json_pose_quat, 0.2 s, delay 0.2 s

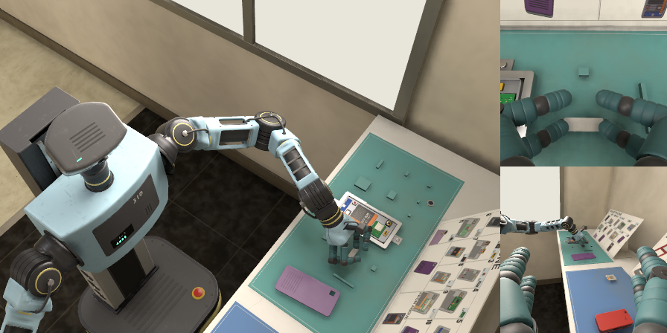R 391 -336 289, 27 96 -7, 96 -26 10, 112, tips 19 -66 131, 19 66 131, -19 66 131, -19 -66 131. L 612 301 17, 67 -1 -74, -1 -100 0, 20, tips 19 18 109, 19 -18 108, -19 -23 111, -19 23 111. Base. Camera 763 -325 1290, -36 45 -82, 80 59 -3
{"right": {"position": [0.391, -0.336, 0.289], "rotation": [0.384, -0.561, -0.469, -0.564], "gripper": 0.112, "thumb": [0.019, -0.066, 0.131], "index": [0.019, 0.066, 0.131], "middle": [-0.019, 0.066, 0.131], "ring": [-0.019, -0.066, 0.131]}, "left": {"position": [0.612, 0.301, 0.017], "rotation": [0.001, 0.934, -0.005, 0.358], "gripper": 0.020, "thumb": [0.019, 0.018, 0.109], "index": [0.019, -0.018, 0.108], "middle": [-0.019, -0.023, 0.111], "ring": [-0.019, 0.023, 0.111]}, "base": [0.000, 0.000, 0.000]}

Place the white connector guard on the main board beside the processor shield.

{"right": {"position": [0.392, -0.336, 0.289], "rotation": [0.383, -0.561, -0.470, -0.564]}, "left": {"position": [0.613, 0.302, 0.021], "gripper": 0.021, "thumb": [0.019, 0.019, 0.108], "index": [0.019, -0.019, 0.109], "middle": [-0.019, -0.010, 0.106], "ring": [-0.019, 0.010, 0.106]}}
